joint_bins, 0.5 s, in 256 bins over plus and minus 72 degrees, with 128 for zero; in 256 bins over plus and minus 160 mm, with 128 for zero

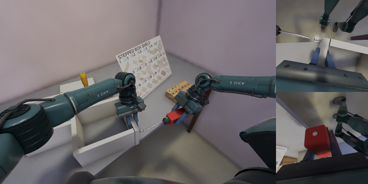R joints 66 77 -92 98 -64 60 95, 383 -328 84, -4 53 -85, -100 -4 2, 42. L joints 75 -14 -93 50 -85 89 -114, 411 -131 94, -31 -1 -95, -4 100 0, 18. Torso joints 403. Base. Head -22 42. Camera 107 -31 577, 69 -28 -67, -37 -93 0

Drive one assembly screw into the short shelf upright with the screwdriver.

128 128 128 128 128 127 128 74 128 128 128 128 128 128 128 0 128 128 128 128 128 128
